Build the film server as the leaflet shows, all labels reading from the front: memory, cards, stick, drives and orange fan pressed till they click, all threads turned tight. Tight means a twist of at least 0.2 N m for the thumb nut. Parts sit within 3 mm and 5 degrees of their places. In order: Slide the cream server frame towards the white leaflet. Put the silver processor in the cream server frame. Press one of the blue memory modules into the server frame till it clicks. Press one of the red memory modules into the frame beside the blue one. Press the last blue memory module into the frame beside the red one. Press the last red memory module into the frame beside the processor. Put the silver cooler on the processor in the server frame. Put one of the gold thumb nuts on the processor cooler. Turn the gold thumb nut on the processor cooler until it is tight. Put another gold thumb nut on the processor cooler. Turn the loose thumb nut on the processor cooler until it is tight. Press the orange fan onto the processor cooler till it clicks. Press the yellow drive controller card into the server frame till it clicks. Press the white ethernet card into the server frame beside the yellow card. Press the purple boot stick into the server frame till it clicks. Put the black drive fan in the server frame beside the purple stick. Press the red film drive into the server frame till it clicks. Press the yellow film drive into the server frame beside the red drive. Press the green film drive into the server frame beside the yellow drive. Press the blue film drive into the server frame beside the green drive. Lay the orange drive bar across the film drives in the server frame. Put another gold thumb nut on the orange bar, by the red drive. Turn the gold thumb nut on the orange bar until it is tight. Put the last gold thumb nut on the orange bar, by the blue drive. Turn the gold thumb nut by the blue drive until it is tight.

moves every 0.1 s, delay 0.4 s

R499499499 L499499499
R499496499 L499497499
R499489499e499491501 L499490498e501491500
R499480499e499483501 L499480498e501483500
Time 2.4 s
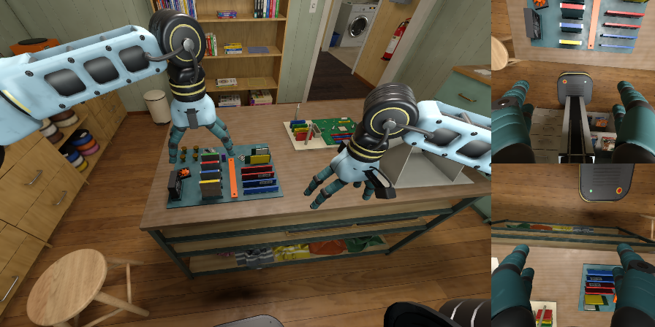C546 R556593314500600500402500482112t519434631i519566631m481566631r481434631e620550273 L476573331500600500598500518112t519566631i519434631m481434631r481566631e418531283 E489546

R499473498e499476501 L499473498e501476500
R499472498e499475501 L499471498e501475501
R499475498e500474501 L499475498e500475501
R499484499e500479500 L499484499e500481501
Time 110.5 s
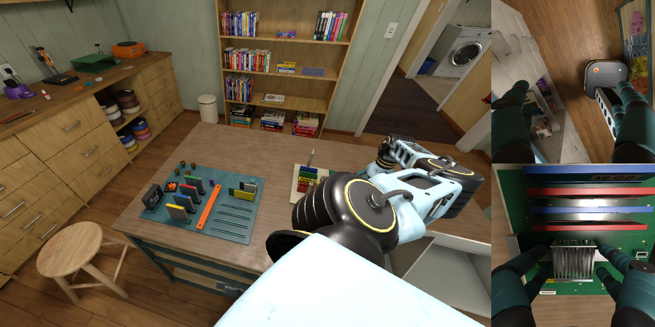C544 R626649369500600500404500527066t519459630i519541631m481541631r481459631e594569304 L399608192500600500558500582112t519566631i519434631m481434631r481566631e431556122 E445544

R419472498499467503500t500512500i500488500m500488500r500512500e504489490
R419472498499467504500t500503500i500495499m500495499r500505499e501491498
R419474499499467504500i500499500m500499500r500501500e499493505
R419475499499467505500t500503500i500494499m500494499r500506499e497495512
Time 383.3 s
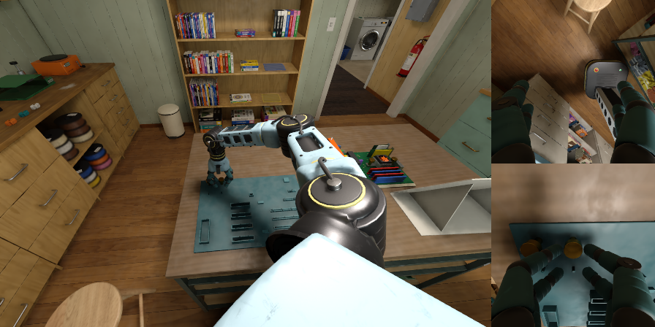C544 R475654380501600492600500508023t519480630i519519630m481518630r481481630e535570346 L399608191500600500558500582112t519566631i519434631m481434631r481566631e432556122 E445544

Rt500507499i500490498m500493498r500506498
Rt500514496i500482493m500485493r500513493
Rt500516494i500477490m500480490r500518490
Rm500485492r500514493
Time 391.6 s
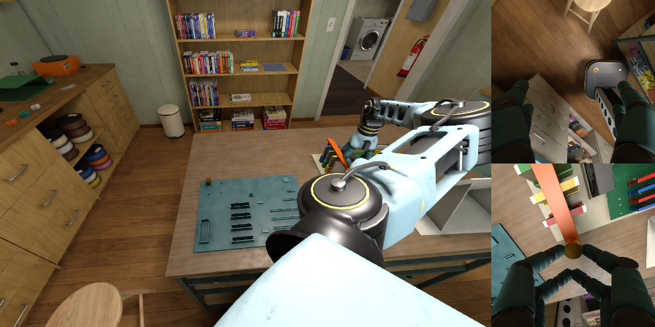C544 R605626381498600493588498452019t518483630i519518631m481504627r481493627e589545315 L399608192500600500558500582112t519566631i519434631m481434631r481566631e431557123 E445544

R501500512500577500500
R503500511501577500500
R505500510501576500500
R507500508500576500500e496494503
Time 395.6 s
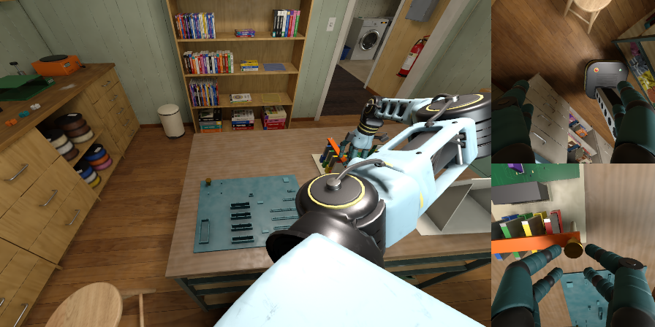C544 R603626384492600498519500402030t518477631i519523631m481523631r481477631e589545315 L399608192500600500558500582112t519566631i519434631m481434631r481566631e431556122 E445544

R510499496500426500500
R510500498500426500500
R510500500500427500500
R510500503500427500500
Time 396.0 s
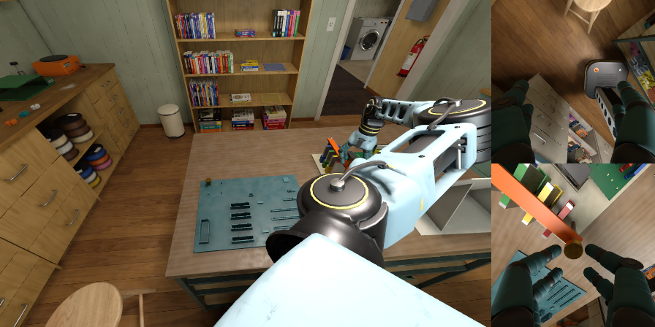C544 R605626381496600493586500449030t518477631i519523631m481523631r481477631e590546314 L399608192500600500558500582112t519566631i519434631m481434631r481566631e431556122 E445544

R509499504500431500500t500504500i500495500m500496500r500504500e502506499
R506499503500451500500i500491500
Rt500504500i500496500m500496500
R501499500500492500500t500499500m500496500r500504500
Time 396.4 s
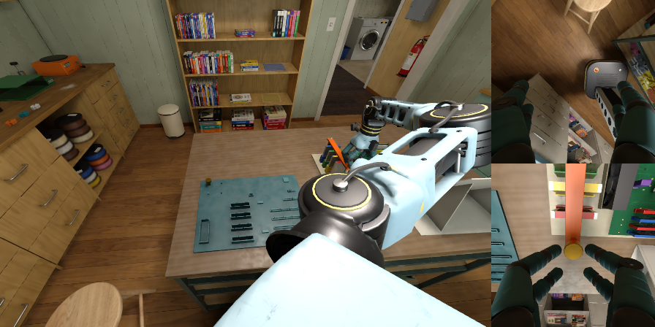C544 R608626380502600492595500532030t518477631i519523631m481523631r481477631e590547314 L399608192500600500558500582112t519566631i519434631m481434631r481566631e431556122 E445544

R499499499500504500500i500501500m500496500
R497499497500525500500m500496500r500504500
R494500495500547500500t500502500i500497499m500498500r500501500
R491500495500563500500t500507498i500489496m500492497r500508497
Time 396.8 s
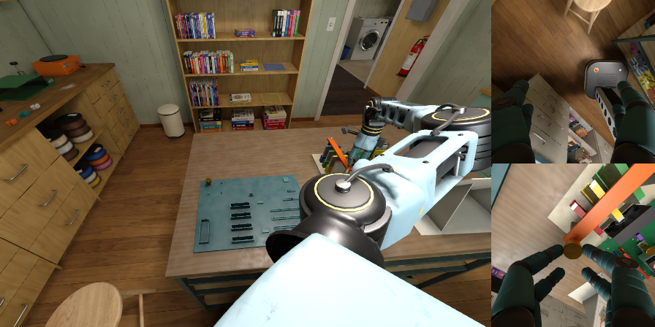C544 R610626381506600494566500575022t518481631i519519631m481519631r481481631e591548313 L399608192500600500558500582112t519566631i519434631m481434631r481566631e431556122 E445544

R490500496500570499500t500512496i500482493m500485494r500515494
R489499498500572500500t500512495i500480492m500484493r500516493e499497502
R489499500500572500500t501512496i500480492e499497500
R489499502500572500500e500500501
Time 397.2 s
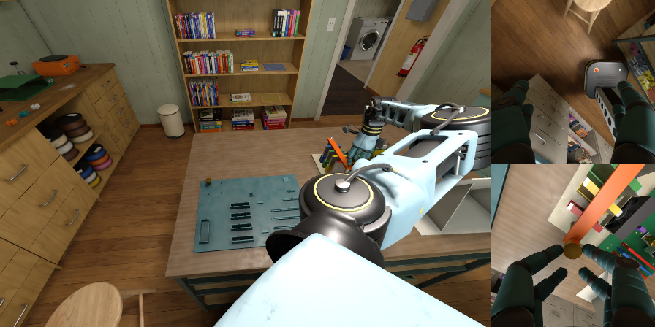C544 R609626381504600493586500551023t518480631i519519631m481515631r481484630e590547314 L399608192500600500558500582112t519566631i519434631m481434631r481566631e431556122 E445544

R490499504500573500500
R491499506500573500500t500512496
R493499508500573500500
R495499509500572500500
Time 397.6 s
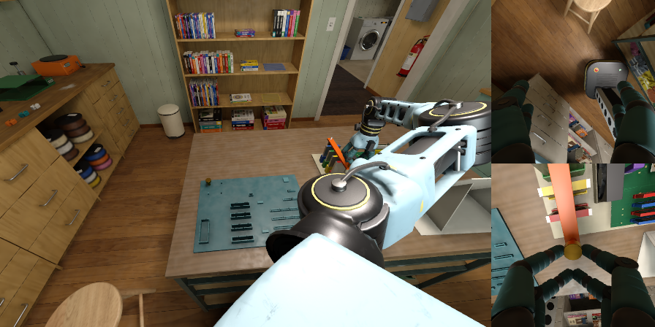C544 R606626380497600492596500471019t518482630i519517630m481506627r481494627e590546314 L399608192500600500558500582112t519566631i519434631m481434631r481566631e431556122 E445544

R497499510500572500500e498496503
R499499510500572500500e498495501
R501499510500572500500e497494503
R503499509500573500500e496491502
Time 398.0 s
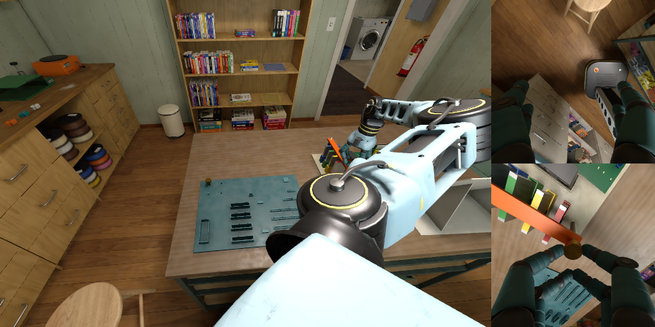C544 R603626383492600496542500409019t519482630i519518630m481506627r481494627e589544315 L399608192500600500558500582112t519566631i519434631m481434631r481566631e431556122 E445544

R505499509500573500500e495492505
R507499507500573500500e494490504
R508499505500572500500e493489505
R509499503500572499500e493490506
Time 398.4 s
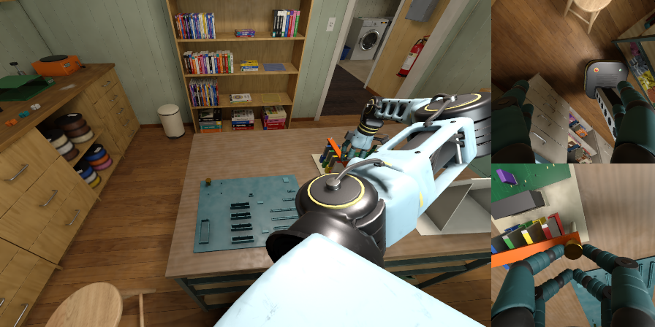C544 R603626386492600503460500408019t519483630i519518630m481506627r481494627e588543316 L399608192500600500558500582112t519566631i519434631m481434631r481566631e431556123 E445544

R510499502500572499500e492490506
R510499499500572500500e492491508
R510499497500573500500e491491508
R509499495500573500500e490491509
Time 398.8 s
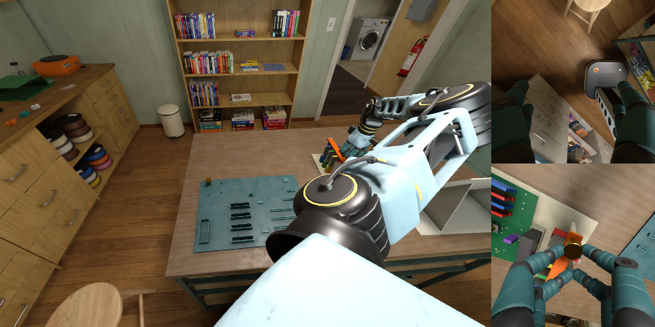C544 R606626389497600508405500468019t519483630i519518630m481506627r481494627e586539318 L399608192500600500558500582112t519566631i519434631m481434631r481566631e431557123 E445544

R508499494500569499500t500509497i501485494m500494497r500506497e490491507
R505499494500552499500t500503499i500495498m500498499r500502499
R503499496500532500500t500499500i500501500m500501500r500499500
R502499498500515500500t500497500i500504500m500503500r500497500
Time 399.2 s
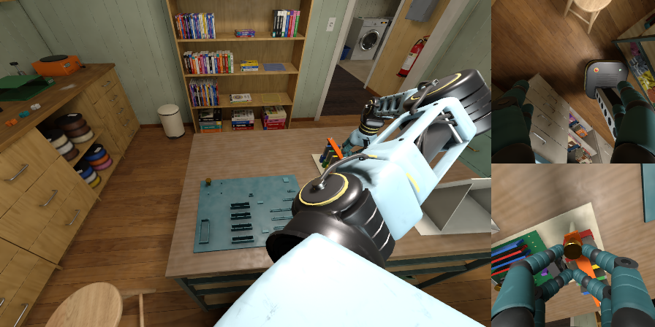C544 R609626388504600507413500549019t519482630i519517630m481506627r481494627e583537321 L399608192500600500558500582112t519566631i519434631m481434631r481566631e431557123 E445544

R501499499t500496500i500505500m500504500r500496500
hold
Rt500499500i500501500m500507501r500493501
Ri500501500m500510502r500491502
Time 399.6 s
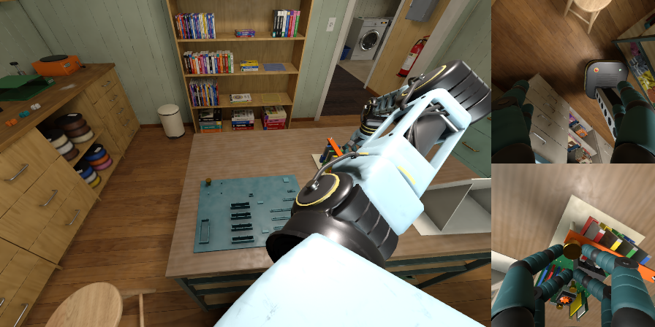C544 R611626387507600504453500588022t519480631i519518631m481507627r481492627e581535322 L399608192500600500558500582112t519566631i519434631m481434631r481566631e431556122 E445544

Rm500510503r500491503
R499499500500487500500m500508503r500493503
R497499503500465500500m500505502r500495502
R494499505500444500500m500503501
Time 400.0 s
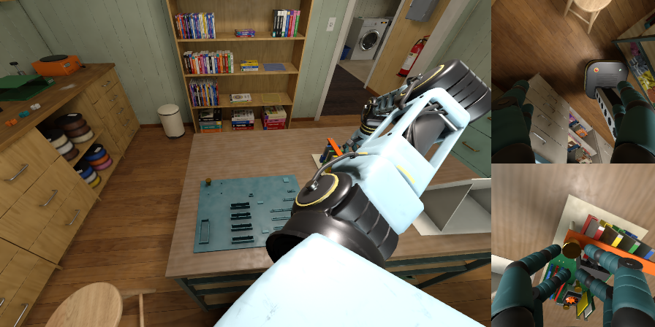C544 R611626387508600503456500590029t519477631i519522631m481512628r481487628e581535322 L399608192500600500558500582112t519566631i519434631m481434631r481566631e431556122 E445544

R492499506500432500500
R490499504500428500500e511510490
R489500502501427500500m500501500r500499500
R489500500500426500500
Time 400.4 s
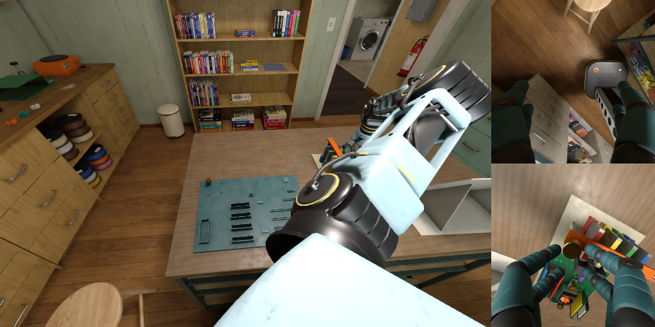C544 R611626387507600505437500578029t519477631i519523631m481521631r481479631e582536321 L399608192500600500558500582112t519566631i519434631m481434631r481566631e431556122 E445544

R489500498500426500500
R490499496500426500500
R491499493500427500500e507510494
R492499491500427500500e507510493
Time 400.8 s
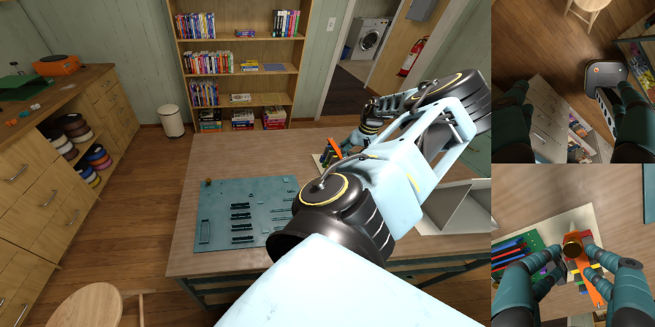C544 R607626389501600508400500506030t519477631i519523631m481522631r481478631e586539318 L399608192500600500558500582112t519566631i519434631m481434631r481566631e431556122 E445544

R494499490500426500500e506511495
R496499489500426500500e505510497
R498500489500426500500
R500500489500427500500
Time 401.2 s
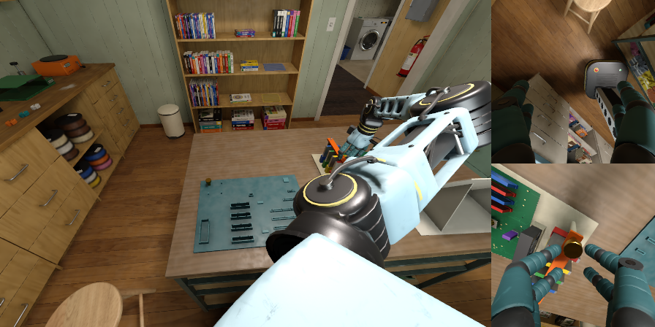C544 R604626388494600506430500429030t519477631i519523631m481523631r481477631e588542316 L399608192500600500558500582112t519566631i519434631m481434631r481566631e431556122 E445544

R503500489500427500500
R505499490500426500500
R507499491500426500500e503507498
R509499493500426500500
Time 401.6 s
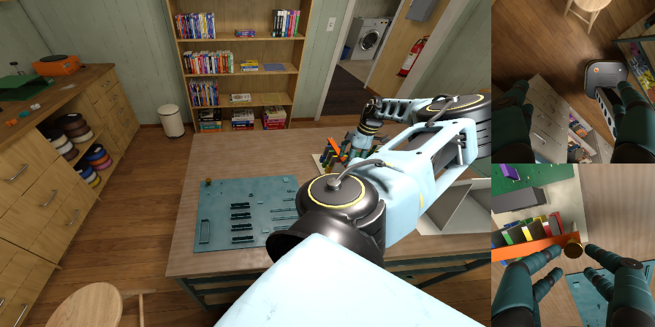C544 R602626384492600500508500400030t519477631i519523631m481523631r481477631e589545315 L399608192500600500558500582112t519566631i519434631m481434631r481566631e431556122 E445544

R510500494500427500500
R510500497500427500500
R510499499499426500500
R510499502499426500500e500504499
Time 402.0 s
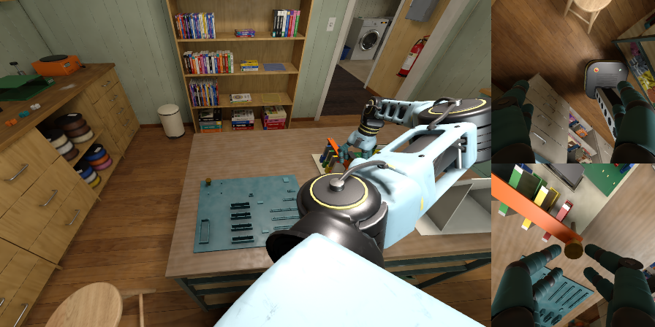C544 R604626381495600494580500441030t519477631i519523631m481523631r481477631e590546314 L399608192500600500558500582112t519566631i519434631m481434631r481566631e431556122 E445544

R510499504500426500500e502507498
R507500504500440500500t500504500i500496500m500495500r500504500
R505499502500463500500
R502499500500485500500t500504500m500495500r500504500
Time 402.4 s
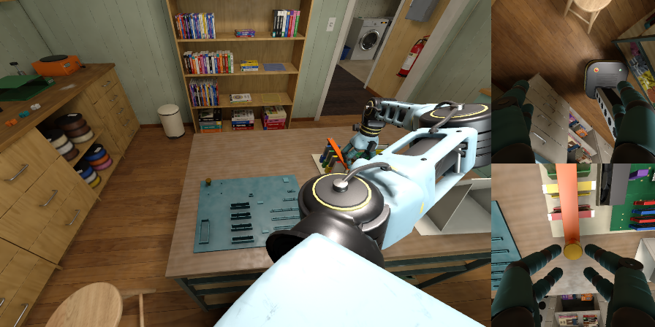C544 R608626380502600492598500521030t519477631i519523631m481523631r481477631e590547314 L399608192500600500558500582112t519566631i519434631m481434631r481566631e431556122 E445544

R500499499500498500500t500499500i500496500m500495500r500504500
R498500498500514500500m500495500r500504500
R495500496500536500500i500501500r500504500
R493499495500556500500t500505499i500494498m500494498r500505498
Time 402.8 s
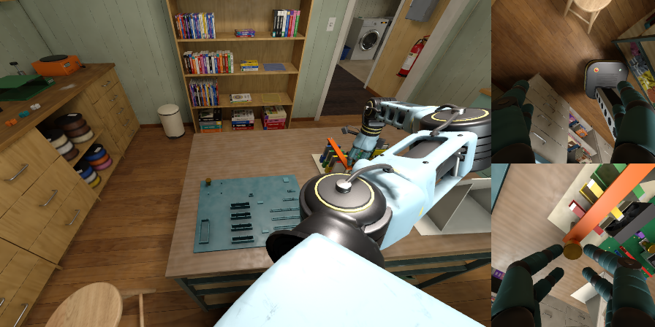C544 R610626381506600494566500575024t519480631i519520631m481519631r481480631e591549313 L399608192500600500558500582112t519566631i519434631m481434631r481566631e431556122 E445544

R490499495500568500500t500510497i500486495m500488495r500512495
R489499497500571500500t500513495i500481492m500484492r500516492e499497500
R489499499500572500500t500512496m500488494r500512495e500500501
R489499501500572500500t500512496i500481492m500491496r500509496
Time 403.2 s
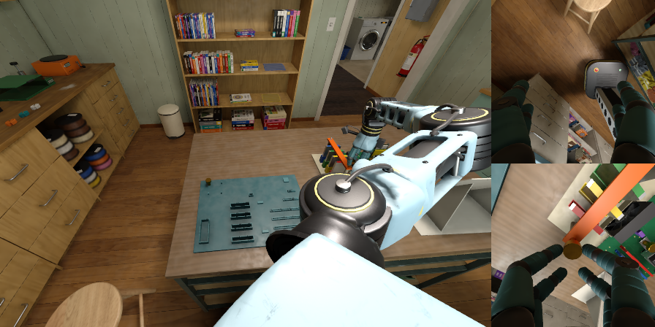C544 R610626381505600493581500558024t519479631i519519631m481514631r481485631e590548314 L399608192500600500558500582112t519566631i519434631m481434631r481566631e431556122 E445544

R489499503500573500500m500492496
R490499505500573500500
R492499507500573500500
R494499509500572500500e498496502
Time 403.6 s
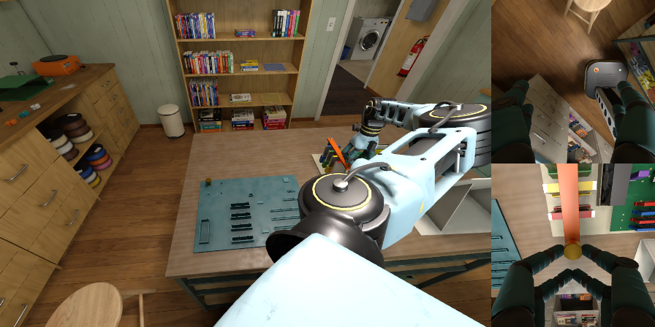C544 R606626380498600492598500481019t519482630i519518630m481505627r481493627e590547314 L399608192500600500558500582112t519566631i519434631m481434631r481566631e431557122 E445544

R495499510500572500500e498496502
R498499510500572500500e498496502
R500499510500572500500e497493501
R502499510500572500500e497494502
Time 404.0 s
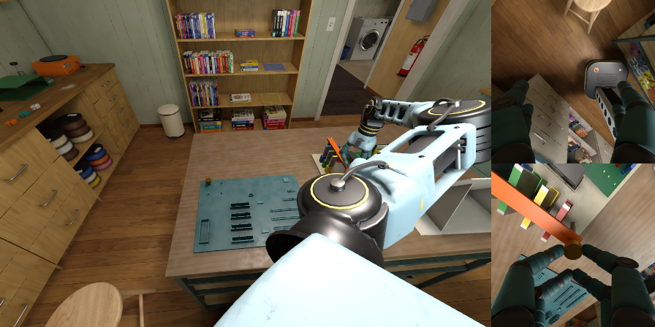C544 R603626382493600496551500414019t519482630i519518630m481505627r481493627e589545315 L399608192500600500558500582112t519566631i519434631m481434631r481566631e431556122 E445544

R504499509500573500500
R506499508500573500500
R508499506500573500500
R509499505500572499500
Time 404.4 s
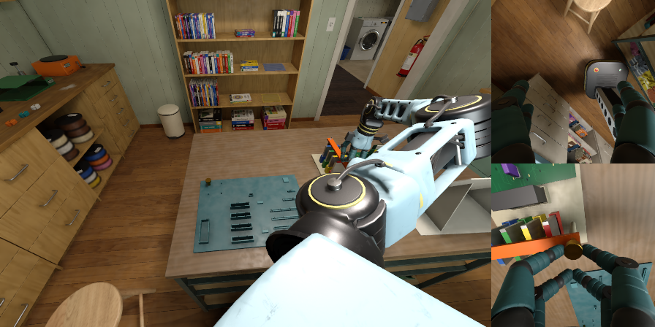C544 R603626386492600502470500405019t519483630i519518630m481505627r481494627e588543316 L399608192500600500558500582112t519566631i519434631m481434631r481566631e431556122 E445544

R510499503500572499500
R510499500500572500500e493491506
R510499498501573500500e493491506
R509499496501573500500e492490506
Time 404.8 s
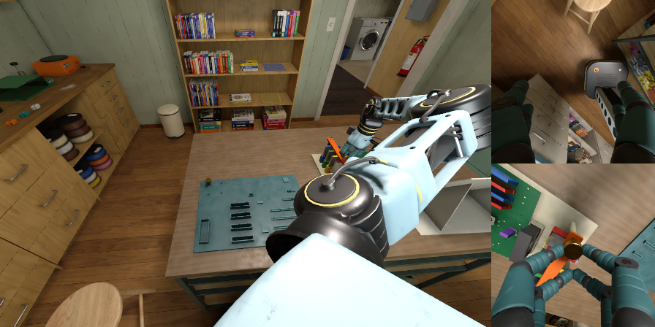C544 R605626388496600507409500459019t519482630i519518630m481505627r481494627e586540318 L399608192500600500558500582112t519566631i519434631m481434631r481566631e431556123 E445544

R508499494500572500500e491491508
R507499494500561500500t500506498i500490497m500496498r500504498e492494508
R504499495500542500500t500501500i500501500m500499500r500499500
R502499497500523500500t500498500i500502500m500502500r500498500
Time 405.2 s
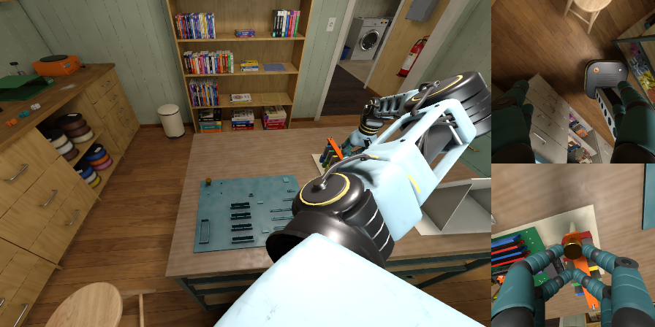C544 R609626389503600508409500540019t519482630i519518630m481505627r481494627e584537320 L399608192500600500558500582112t519566631i519434631m481434631r481566631e431557123 E445544

Rt500496500i500504500m500504500r500496500
Ri500504500m500504500
R500499499i500502500
Rt500501500m500509502r500493502
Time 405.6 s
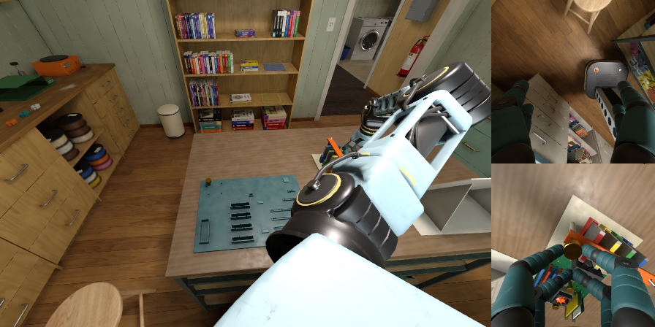C544 R611626387507600504451500587022t519481631i519518631m481506627r481492627e582535322 L399608192500600500558500582112t519566631i519434631m481434631r481566631e431557123 E445544

Rt500501500m500510502r500491502
Rt500500501i500501501m500510503r500491503
Ri500501500m500507502r500493502
R501499499t500499500i500501500m500505501
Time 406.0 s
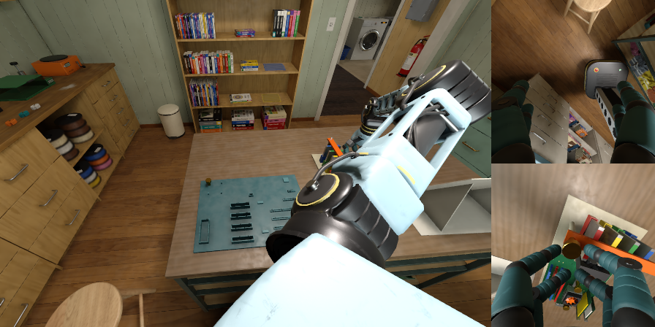C544 R611626387507600504456500590029t519477630i519522631m481510628r481489627e582535322 L399608192500600500558500582112t519566631i519434631m481434631r481566631e431556122 E445544

Rm500503501r500497501
hold
hold
R497499502500476500500
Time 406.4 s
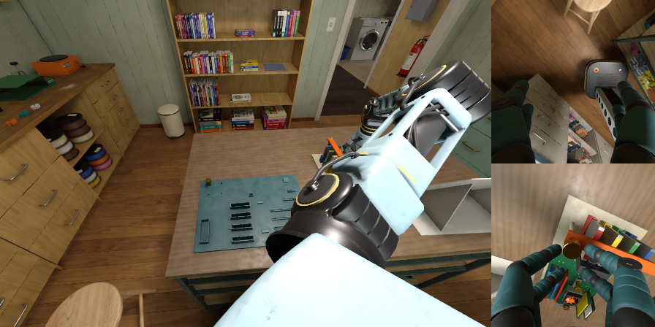C544 R611626387507600504456500590029t519478631i519523631m481520630r481479630e582535322 L399608192500600500558500582112t519566631i519434631m481434631r481566631e431556122 E445544

R495499505500453500500
R493499506500435500500
R491499505500429500500e510510491
R490500503500427500500e510511491
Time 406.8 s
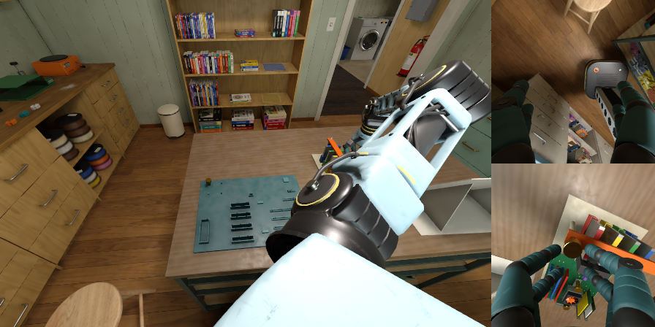C544 R611626386507600504455500589030t519477631i519523631m481523631r481478631e582535322 L399608192500600500558500582112t519566631i519434631m481434631r481566631e431556122 E445544

R489500501501426500500e510511491
R489500498501426500500e509510492
R489499496501426500500e508509492
R490499494500426500500e507511494
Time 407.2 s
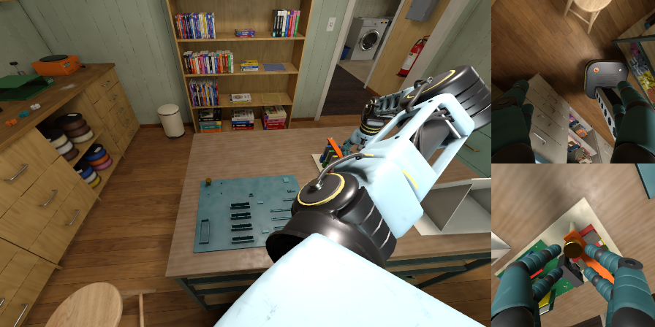C544 R609626389503600507407500537030t519477631i519523631m481523631r481477631e585538319 L399608192500600500558500582112t519566631i519434631m481434631r481566631e431556122 E445544

R492499493500426500500
R493500491500427500500
R495500490500427500500
R497499489500427500500
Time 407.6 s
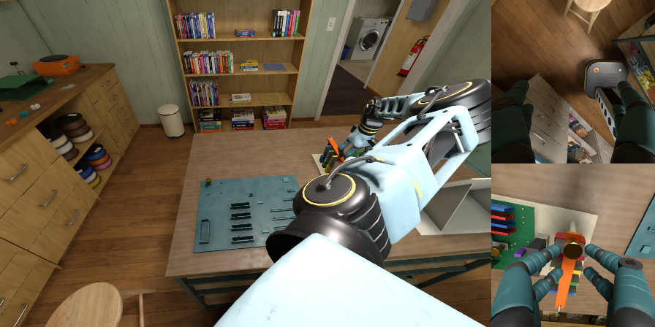C544 R605626388496600507411500454030t519477631i519523631m481523631r481477631e587541317 L399608192500600500558500582112t519566631i519434631m481434631r481566631e431556122 E445544

R499499489501426500500e504507495
R502499488501426500500e505508495
R504500489500426500500
R506500490500426500500
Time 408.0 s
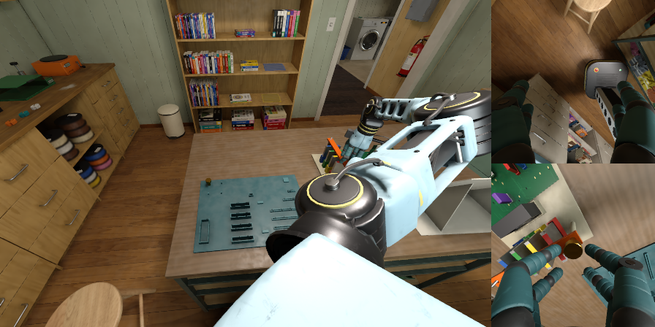C544 R603626385492600502476500403030t519477631i519523631m481523631r481477631e589544316 L399608192500600500558500582112t519566631i519434631m481434631r481566631e431556122 E445544

R508499492500427500500
R509499494500427500500
R510499496500427500500e502506498
R510499498500426500500
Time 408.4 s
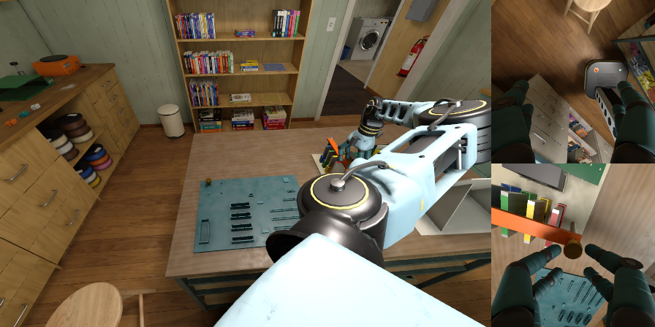C544 R604626382493600495557500418030t519477631i519523631m481523631r481477631e590546314 L399608192500600500558500582112t519566631i519434631m481434631r481566631e431556122 E445544

R510500500500426500500
R510500503500426500500
R509500505500430500500t500504500i500496500m500495500r500505500
R506499504500451500500
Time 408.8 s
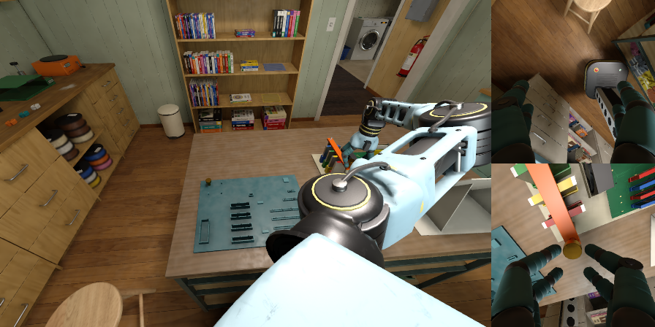C544 R607626380499600492599500489030t519477631i519523631m481523631r481477631e590548314 L399608192500600500558500582112t519566631i519434631m481434631r481566631e431556122 E445544

Rt500504500i500496500m500495500
R501499500500493500500t500499500i500496500m500495500r500505500
R499499499500504500500i500496500m500496500
R497499497500525500500t500503499i500497499m500497499r500503499e500501500
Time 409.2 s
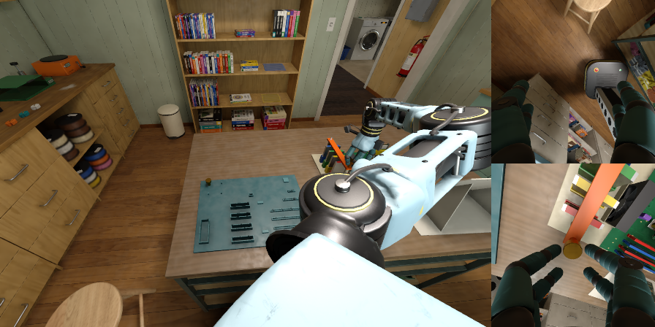C544 R610627381505600494575500566026t519479631i519521631m481521631r481479631e590548314 L399608192500600500558500582112t519566631i519434631m481434631r481566631e431556122 E445544

R494499495500547500500t500508498i500490497m500491496r500508497
R491499494500563500500t500513496i500483493m500484493r500515493
R490499495500570499500t500513496i500481492m500484493r500515493e500498500
R489499498500572500500t500513496i500481492r500511495
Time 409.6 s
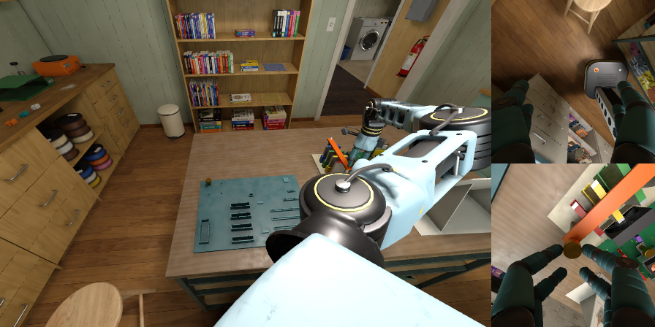C544 R611626381506600494568500573023t519479631i519518631m481515631r481485631e590548314 L399608192500600500558500582112t519566631i519434631m481434631r481566631e431557122 E445544

R489499500500573500500
R490499502500573500500i500480492
R490499504500573500500
R492499506500572500500e499497501
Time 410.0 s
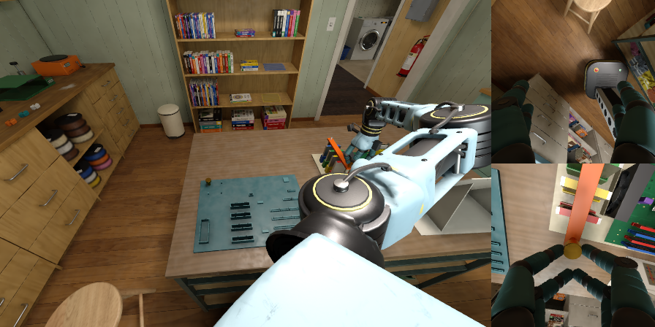C544 R608626380501600492599500512019t519482630i519517631m481505627r481493627e590547314 L399608192500600500558500582112t519566631i519434631m481434631r481566631e431556122 E445544

R493499508500572500500e499498501
R495499509500572500500
R497499510500573500500
R500499510500573500500
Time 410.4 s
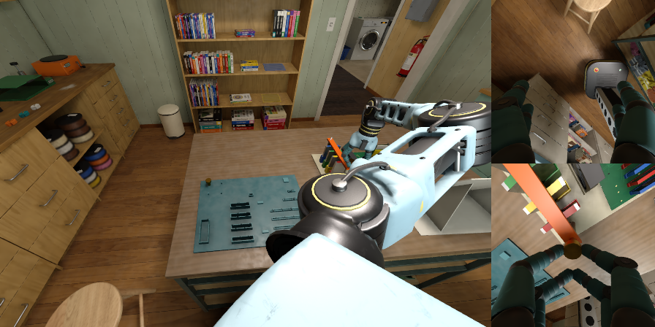C544 R604626381494600494575500434019t518482631i519517631m481505627r481494627e590546314 L399608192500600500558500582112t519566631i519434631m481434631r481566631e431556122 E445544

R502499510500573500500
R504499509500572500500e497494503
R506499508500572500500e497494503
R508499507500572500500e495492504
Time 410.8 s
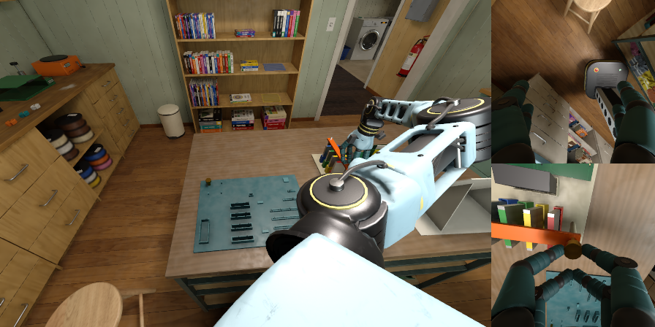C544 R603626384492600500501500400019t518483631i519518631m481505627r481494627e589544315 L399608192500600500558500582112t519566631i519434631m481434631r481566631e431556122 E445544

R509499505500572499500e494490505
R510499503500573499500e494491506
R510499501500573499500
R511499499501573500500
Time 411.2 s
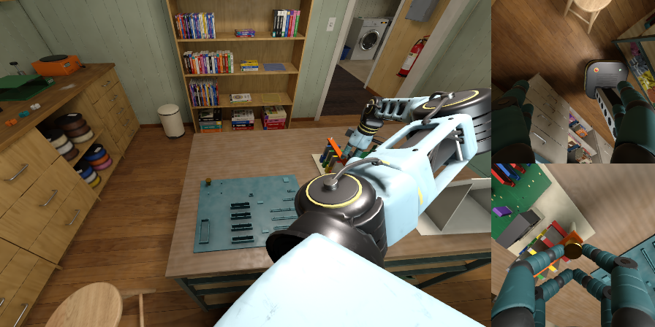C544 R604626388494600506426499433019t518483631i519518631m481505627r481494627e588542317 L399608192500600500558500582112t519566631i519434631m481434631r481566631e431556122 E445544

R510499496501572500500
R509499494500572500500
R508499493500569500500t500509497i500485494m500494497r500506497
R506499494500552500500t500503499i500495498m500498499r500502499
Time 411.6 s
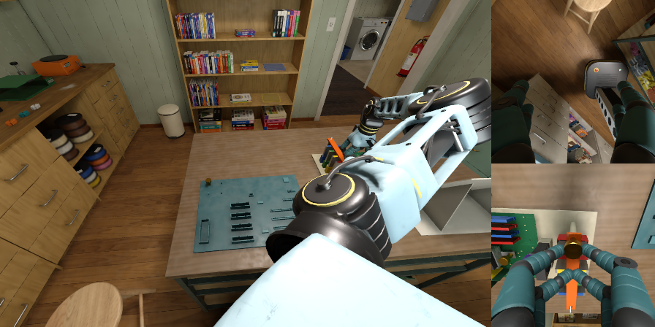C544 R608626389501600508401500510019t518483631i519518631m481505627r481494627e585539319 L399608192500600500558500582112t519566631i519434631m481434631r481566631e431556122 E445544

R503499496500532500500t500499500i500501500m500501500r500499500
R502499498500515500500t500497500i500503500m500503500r500497500
Rt500495500i500505500m500505500r500495500
R500500499t500495500i500505500m500511502r500490502
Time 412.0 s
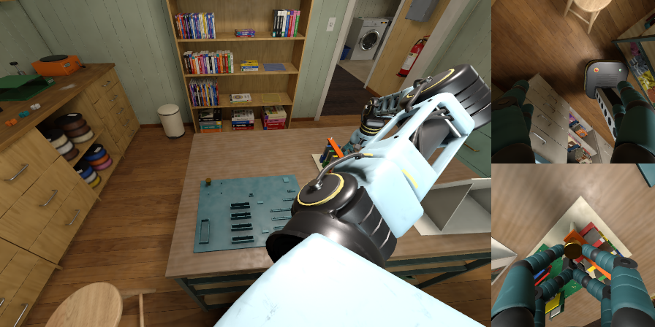C544 R611626387507600505439500579019t519482631i519518631m481505627r481494627e582535322 L399608192500600500558500582112t519566631i519434631m481434631r481566631e431556122 E445544

Rt500498500i500503500m500512503r500489503
Ri500501500m500510503r500490503
Rm500507502
R499499500500487500500r500496501e504502496
